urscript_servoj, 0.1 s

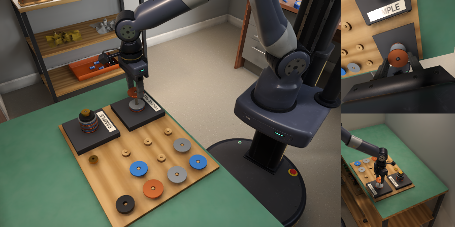R joints 43 40 75 0 65 -30, 427 -342 113, 0 1 -100, -23 -97 -1, 54. Torso joints 452. Base. Camera 885 209 656, -56 -48 -68, -66 75 1
servoj([0.7510, 0.6969, 1.3102, 0.0021, 1.1414, -0.5162])
rq_move(130)
set_torso([0.452])
set_base([0.000, 0.000, 0.0000])

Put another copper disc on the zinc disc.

servoj([0.7509, 0.7183, 1.3235, 0.0025, 1.1051, -0.5160])
rq_move(161)
